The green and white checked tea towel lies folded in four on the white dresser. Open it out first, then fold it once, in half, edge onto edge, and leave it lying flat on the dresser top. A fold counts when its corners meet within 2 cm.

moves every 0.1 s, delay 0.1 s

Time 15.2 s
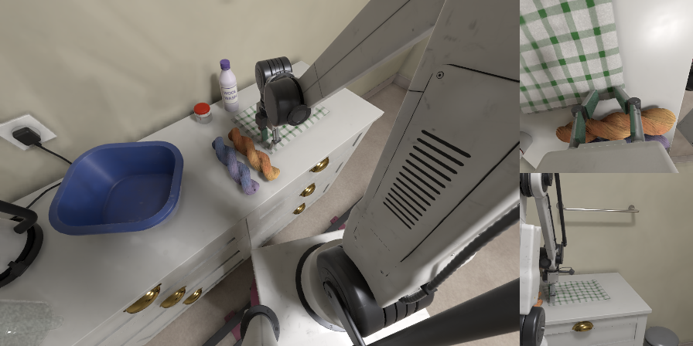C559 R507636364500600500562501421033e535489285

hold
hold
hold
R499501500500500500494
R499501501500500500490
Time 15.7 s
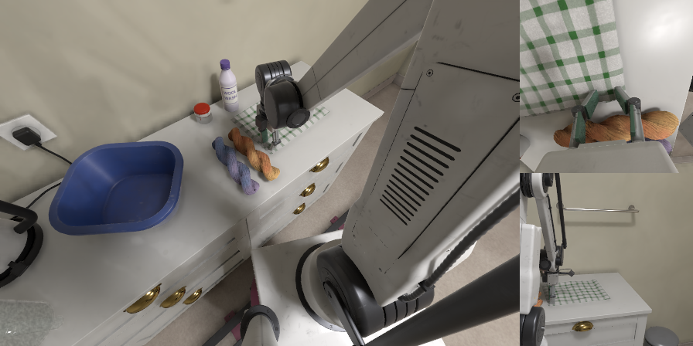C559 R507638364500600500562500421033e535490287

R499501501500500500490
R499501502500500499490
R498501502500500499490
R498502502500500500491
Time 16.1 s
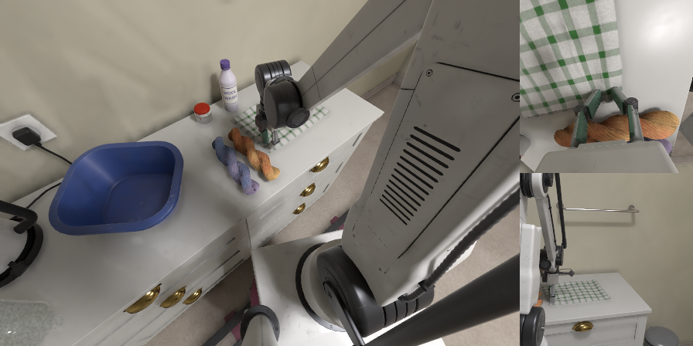C559 R507638364500600500562500421017e534490287

hold
R499501501
R498501502
hold
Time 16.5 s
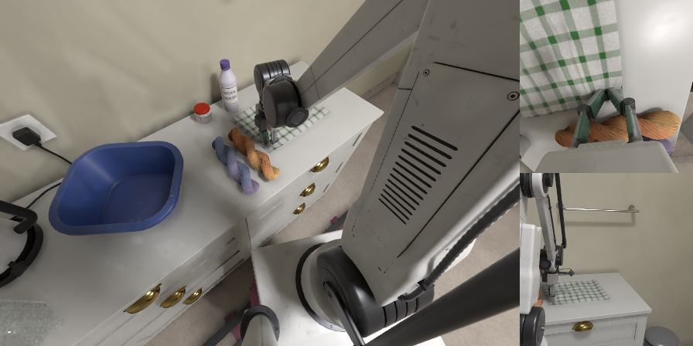C559 R507638365500600500562500421008e534490287

hold
hold
hold
R504491504
R509479508
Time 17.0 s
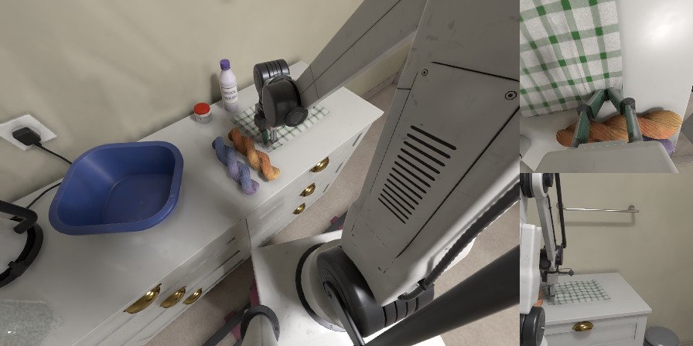C559 R506638365500600500562500421008e534490287

R516462513500500500495
R523449518500499500493
R530441523
R533441525
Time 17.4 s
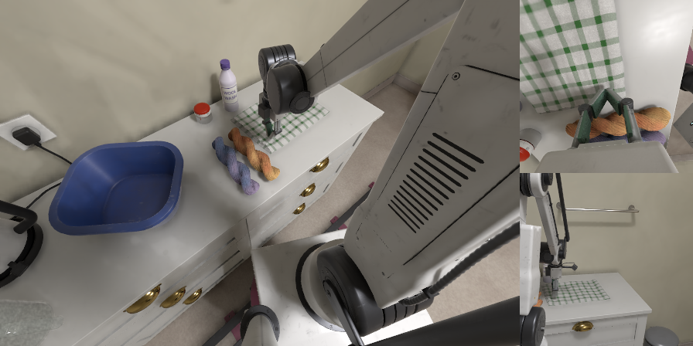C559 R510628369500600500562500422000e538488281

R525458519
R514476511
hold
R502497502
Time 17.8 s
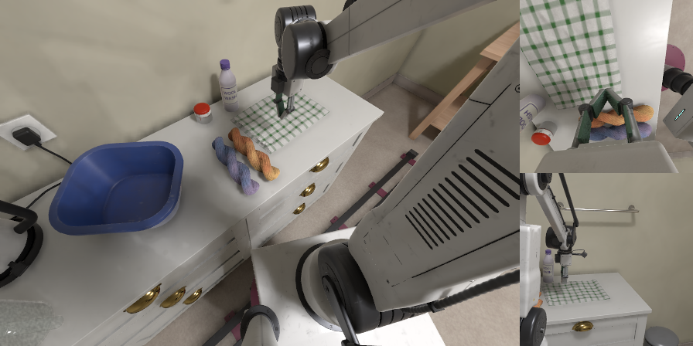C559 R519614375499600500563500422000e541486273

hold
hold
R494508495500500500510
R487518490500500500526
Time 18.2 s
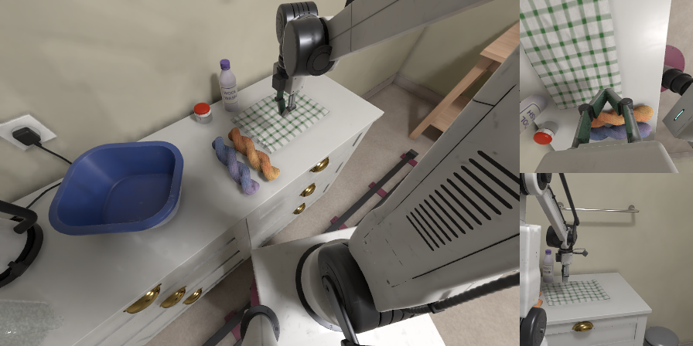C559 R519613375500600500562500422000e542486272

R477531482
R471540478500500500526
R470542477
R474539479
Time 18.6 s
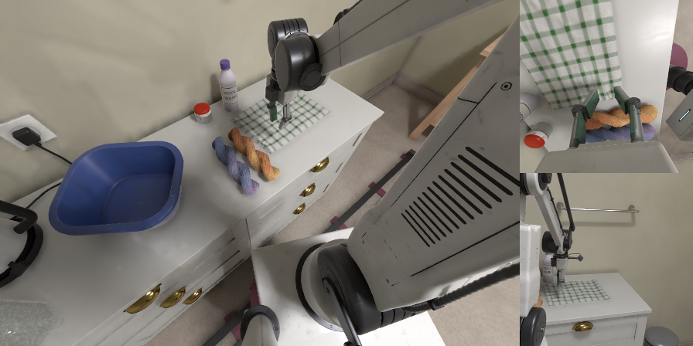C559 R513621371500600500562500422037e540487276

R482533485
R489529491
R495525496
R498522498
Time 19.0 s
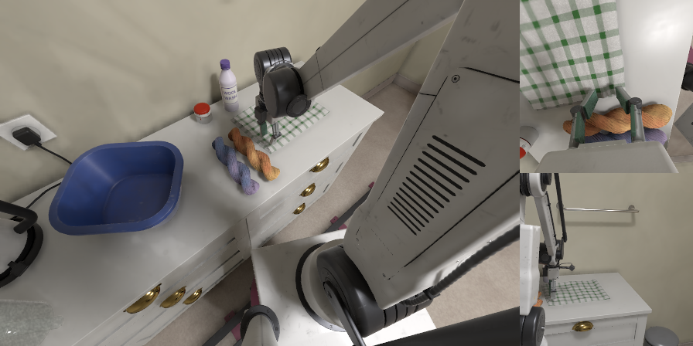C559 R507632366500600500562500422037e536488282

R499515499
hold
hold
R500502500
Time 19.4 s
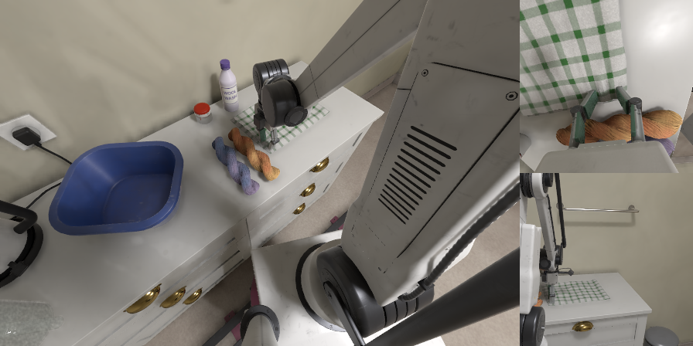C559 R506638365500600500563500422037e534490287

hold
hold
R500501500500500500492
R500501501500500500490
R499501501500500500490
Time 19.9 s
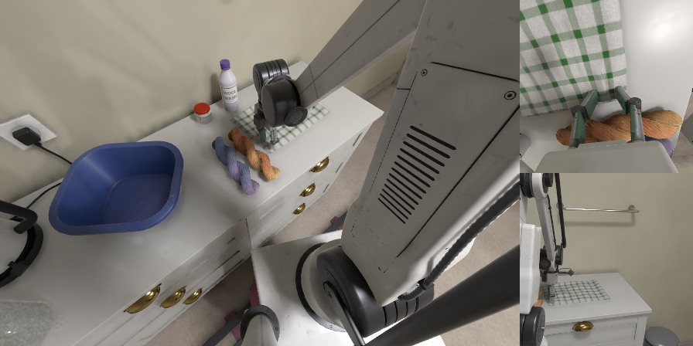C559 R506638365500600500563500422031e534490287

R499501501500500500494
hold
R500501500500500499492
R500502501
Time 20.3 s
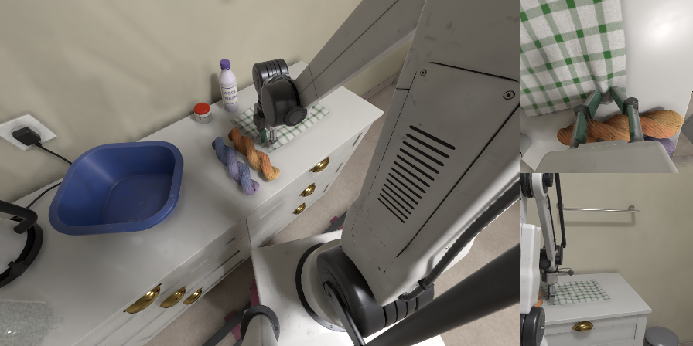C559 R506638366500600500562500422020e534490288

hold
hold
hold
R500502500500500500493
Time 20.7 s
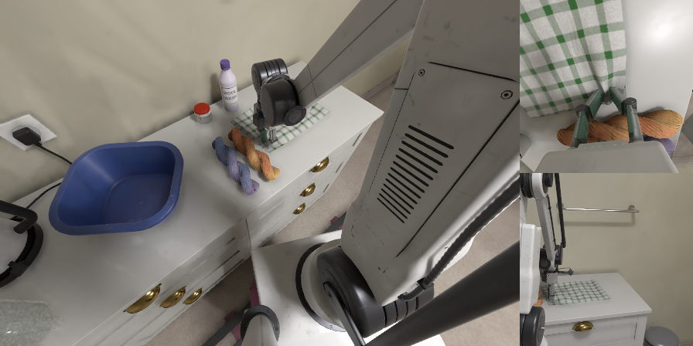C559 R506638366500600500563500422015e534490288

R500502501
hold
hold
R500502500500501500495
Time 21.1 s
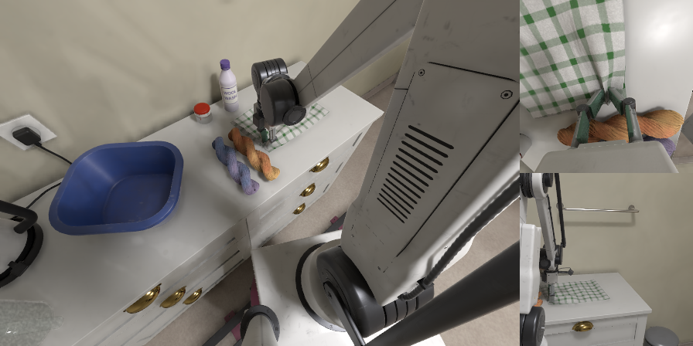C559 R506638366500600500563500422009e534490288

R499502501500501500495
hold
hold
hold
hold
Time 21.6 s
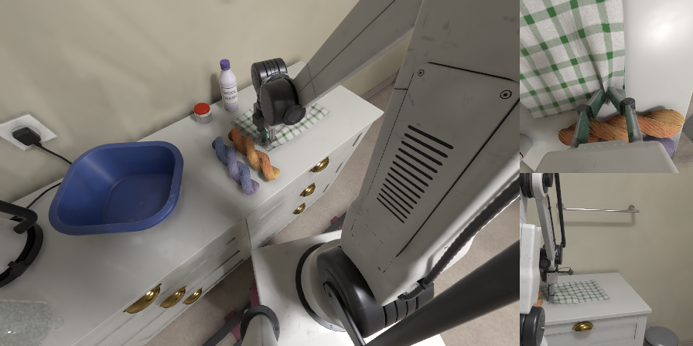C559 R505638366501600500562500422008e534490288

hold
hold
R500502500500500501510
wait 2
R500501500500500500500
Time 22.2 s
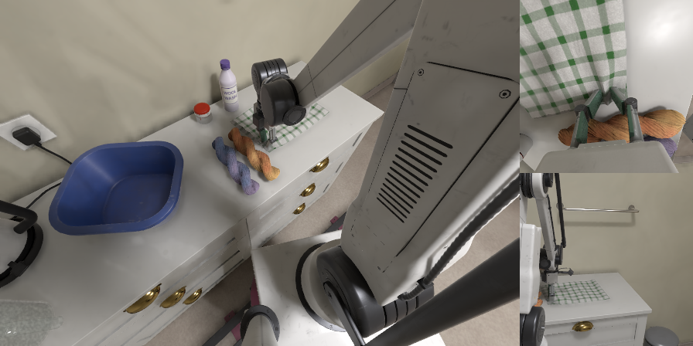C559 R505638366500600500562500422018e534490288

R500499500
R500495500
R500493500
hold
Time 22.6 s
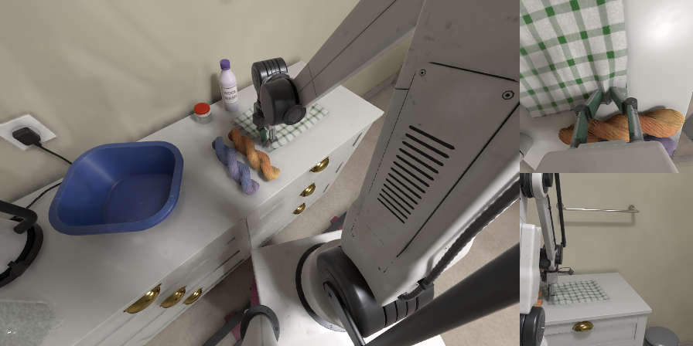C559 R505637366500600500562500422018e534490288

hold
hold
hold
R500500500500500500482
hold
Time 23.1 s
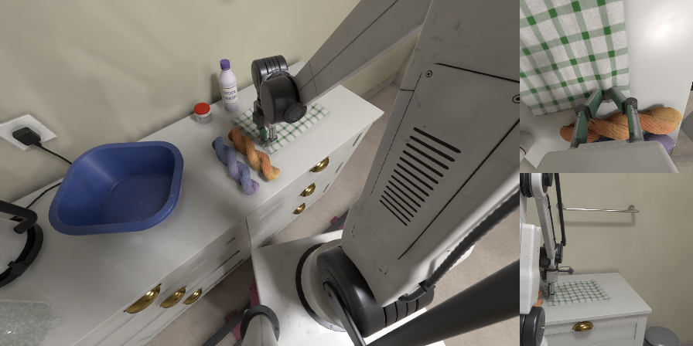C559 R505636366500600500562500422018e534490286

hold
hold
hold
hold
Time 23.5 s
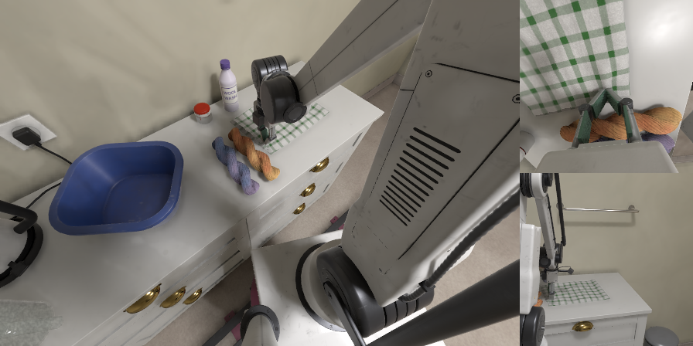C559 R505636366500600500562500422000e534490286

hold
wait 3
R500500500500500500518
hold
hold
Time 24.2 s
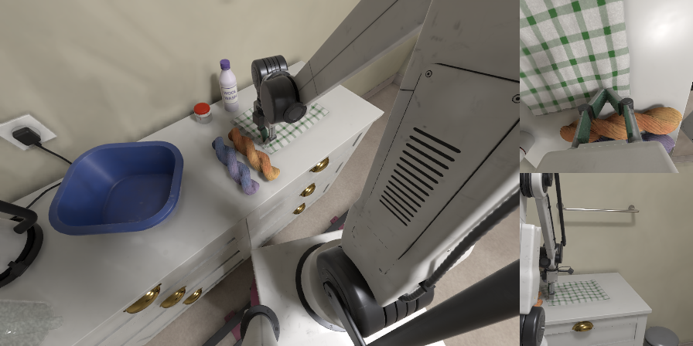C559 R505636366500600500562500422005e534490286

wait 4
R500501500
R500502500
hold
hold
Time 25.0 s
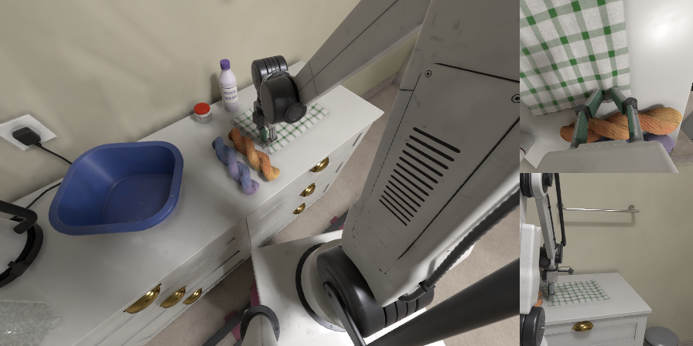C559 R505636366500600500562500422018e534490286

hold
R500500500500500500482
hold
hold
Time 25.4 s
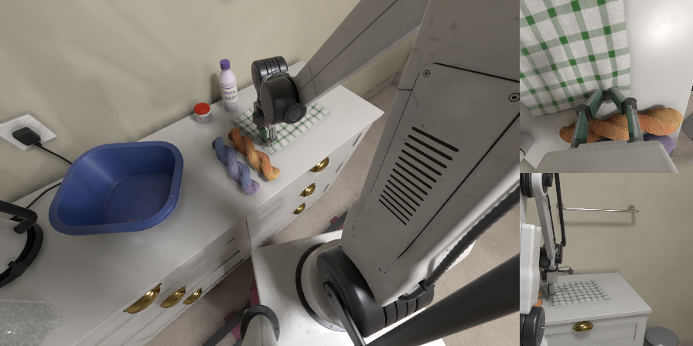C559 R505636366500600500562500422015e534490287

hold
hold
hold
hold
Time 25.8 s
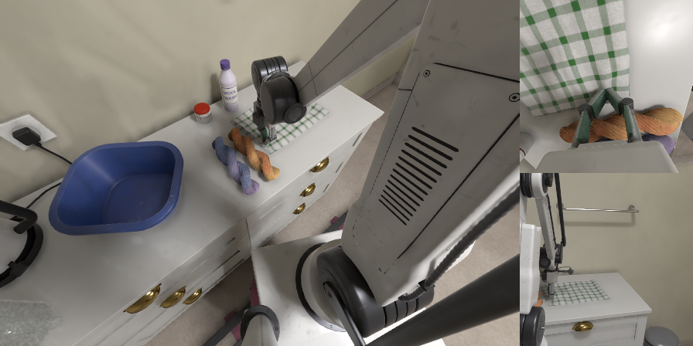C559 R505636366500600500562500422000e534490287

hold
hold
hold
R500500500500500500517
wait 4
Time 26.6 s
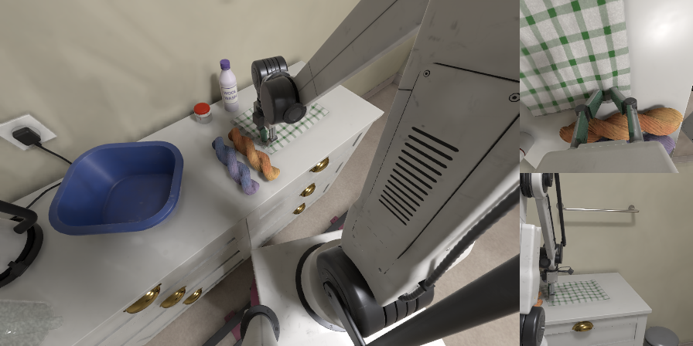C559 R505636366500600500562500422018e534490287

hold
R500501500
R500502500
hold
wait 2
